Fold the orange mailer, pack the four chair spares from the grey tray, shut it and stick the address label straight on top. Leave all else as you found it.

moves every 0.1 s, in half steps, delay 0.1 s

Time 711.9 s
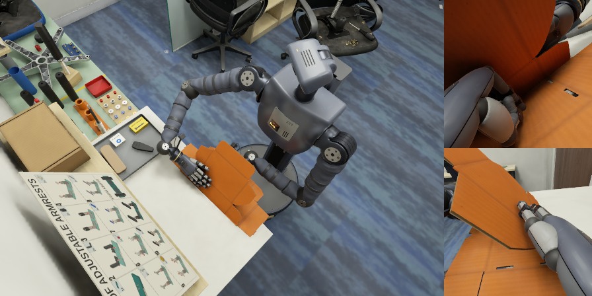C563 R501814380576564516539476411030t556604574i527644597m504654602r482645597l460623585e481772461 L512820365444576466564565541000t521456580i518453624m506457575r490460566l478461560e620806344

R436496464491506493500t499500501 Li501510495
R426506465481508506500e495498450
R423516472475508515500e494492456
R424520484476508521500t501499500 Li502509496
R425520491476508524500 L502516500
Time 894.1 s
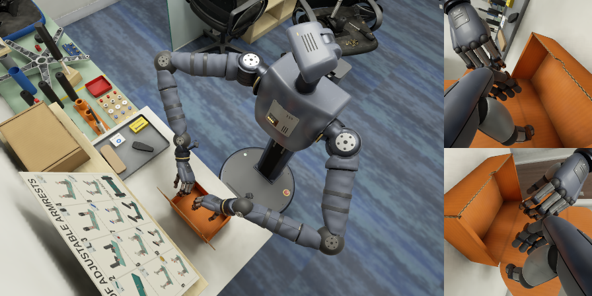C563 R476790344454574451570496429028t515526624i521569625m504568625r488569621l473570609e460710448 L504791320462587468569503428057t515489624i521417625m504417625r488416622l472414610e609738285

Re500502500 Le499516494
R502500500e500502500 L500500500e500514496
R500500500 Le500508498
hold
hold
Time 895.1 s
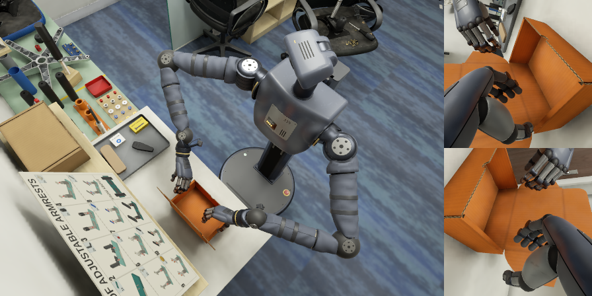C563 R472790352449575459550488414060t515510624i521584625m504585626r488584622l473587609e462720460 L518792304456581461570504429045t515482624i521422625m504420625r488422622l472421610e630740284

R477504534491534491500t500497500l500502500 L564506421491496509500t500494500i500508500m500512500r500508500l500507500e581466502
R479504534491534491500 L566506421491496509500t500499500i500501500m500499500r500505500e577464506
R479502534491534491500 L563506427491498509500t500493499i500504500m500498500r500505500l500506500e565462508
R479500534491534491500 L540504456t500497500i500505500m500504500r500504500l500504500e539478506
R477502534491534491500 L513502485498498500500i500505500m500505500l500503500e512496503
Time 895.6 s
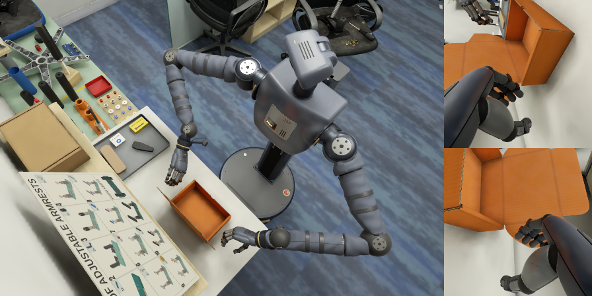C563 R465791362444577470518476405065t515507624i521587625m504587625r488587621l473589609e466726470 L534793286451574454571504430032t515476624i521430625m504428625r488431622l472429610e648731285

R477504534491534491500 Lt500498501i500504500m500505500
R475504535491536491500 L498500502500500500500t500499500i500501500m499500500
R477502534491536489500 Lt500492498i500504499m500502499
R479500532491534491500e503498510 Lt500498500i500501500m500501500
R477500532493534491500 L500500500t500493499i500504500m500502500
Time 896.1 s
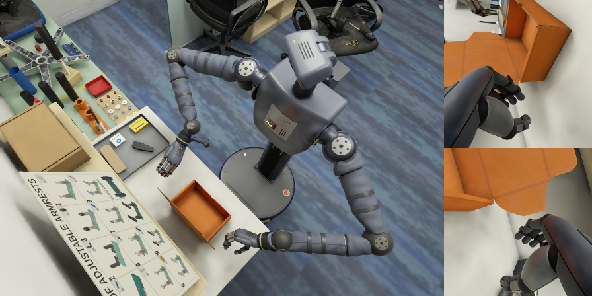C563 R459791372444581482483468407065t515507624i521587625m504587625r488587621l473589609e468728474 L534793285451574454572504430021t515471623i521435625m504433625r488433622l472430610e648731285

R477502534493534491500 Lt500502501i500499501m500501501
R477504534491534491500
R477502534491534491500 Li500498500
R477502532493534491500
R477502532493534491500
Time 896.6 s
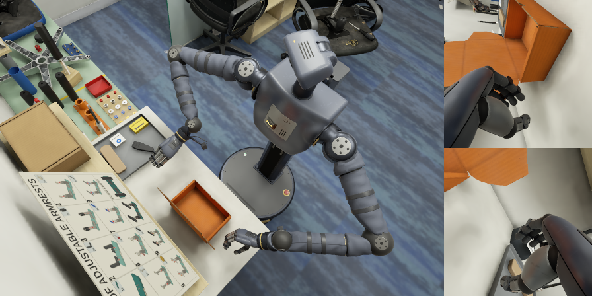C563 R453792381448585494451464420065t515507624i521587625m504587625r488587621l473589609e469728476 L534793285451574454572504430023t515472624i521434625m504434626r488433622l472430610e648731285

R475502535491534491500
R476502537491536491500
R477500534491536491500
R477502534493534491500
R475502535493534491500
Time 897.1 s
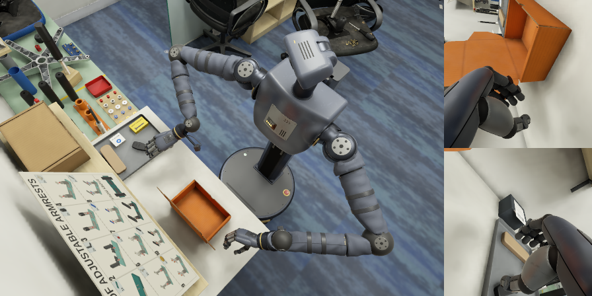C563 R446793391455589503425464445065t515507624i521587625m504587625r488587621l473589609e470729478 L534793285451574454572504430023t515472624i521434625m504434626r488433622l472430610e648731285

R475502535491534489500
R475502535491534489500e500492502
R475502535493534491500e498490500
R475500535493534491500
R475500535491534491500
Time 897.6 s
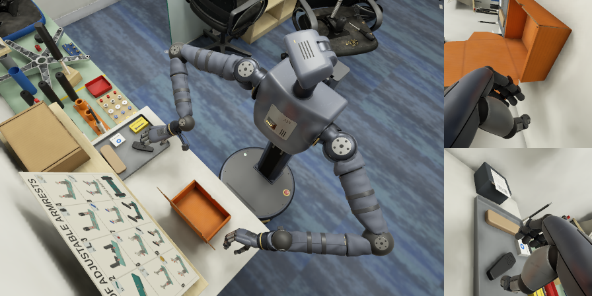C563 R440794401466594508408469475065t515507624i521587625m504587625r488587621l473589609e470727479 L534793285451574454572504430023t515472624i521434625m504434626r488433622l472430610e648731285

R478502536491534491500
R476502537491536491500
R475502535493536491500
R475502535493534491500
R475500535491534491500
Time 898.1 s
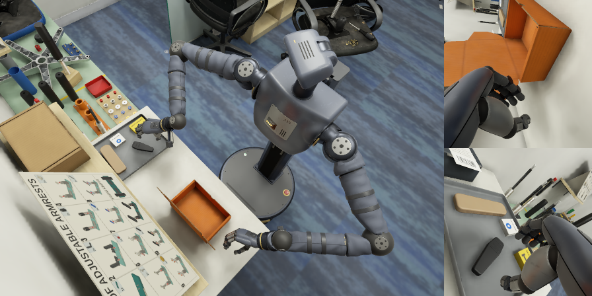C563 R434794411478597510403477510065t515507624i521587625m504587625r488587621l473589609e471726481 L534794285451574454572504430023t515472624i521434625m504434626r488433622l472430610e648731285

R476500537491534491500
R476502537491534491500
R476502537491534489500
R476502537491534489500
R476502537493534491500
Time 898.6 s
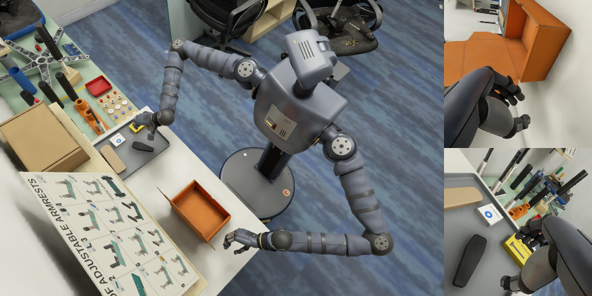C563 R427795421491599506410489543065t515507624i521587625m504587625r488587621l473589609e472724483 L534794285451574454572504430023t515472624i521434625m504434626r488433622l472430610e648731285

R476502537493534491500
R476504539491532491500
R474512541493528493500
R472522545495522494500
R469536549498512496500
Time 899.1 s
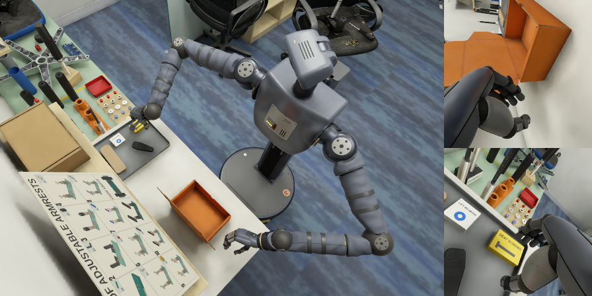C563 R420798432499600501425499566065t515507624i521587625m504587625r488587621l473589609e473724484 L534793285451574454572504430023t515472624i521434625m504434626r488433622l472430610e648731285

R469544549
R481530530500502500500
R495510511
hold
hold
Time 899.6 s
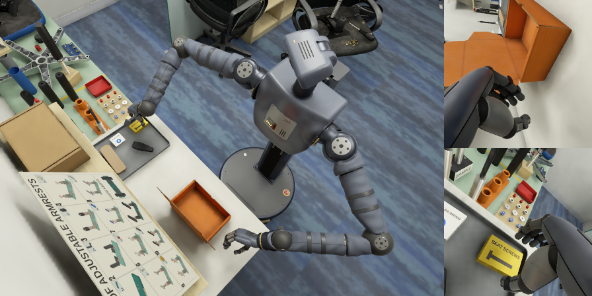C563 R416804439500600500427500568065t515507624i521587625m504587625r488587621l473589609e473724485 L534793285451574454572504430023t515472624i521434625m504434626r488433622l472430610e648731285

R496522496t500501500i500499500m500499500r500499500l500499500
R489542495e490510481
R489544495
R493534495
R500528498
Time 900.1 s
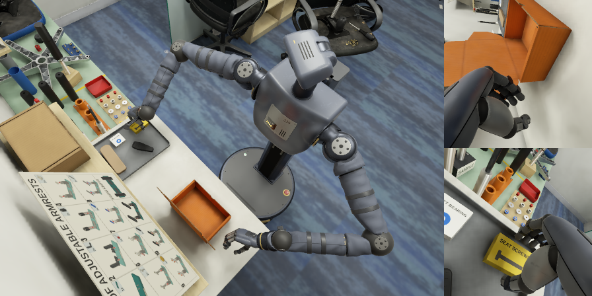C563 R414813438500600500427500568063t515508624i521586625m504586626r488587621l473588609e471727481 L534794285451574454572504430023t515472624i521434625m504434626r488433622l472430610e648731285

R500520502
R500520500
R500520498
hold
Rt500504500i500496500m501496500r500496500l500495500
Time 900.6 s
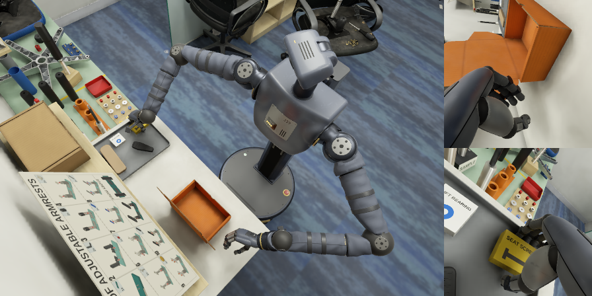C563 R414817438499600501427499568064t515508624i521586625m503586625r488586621l473588609e471729479 L534793285451574454572504430023t515472624i521434625m504434626r488433622l472430610e648731285

R500508502t500505500i500495500r500495500
R500506502t500505500i500495500m500495500r500495500l500495500
Rt500504500i500495500m500495500r500495500l500495500
Rt500504500i500495500m500495500r500495500l500495500
Rt500499500i500495500m500499500r500495500l500495500
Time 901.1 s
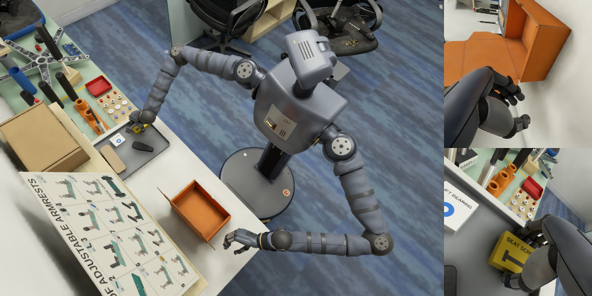C563 R414818438500600500427500568052t515512624i521579625m504579625r488579622l473579609e471729479 L534794285451574454572504430023t515472624i521434625m504434626r488433622l472430610e648731285

Rt500504500i500499500r500496500
Rt500510500i500498500r499500500
Rt500515498i500497499m500498499r500499500
Rt500513498i500496499r500499500
Rt500513498i500493499m500496499
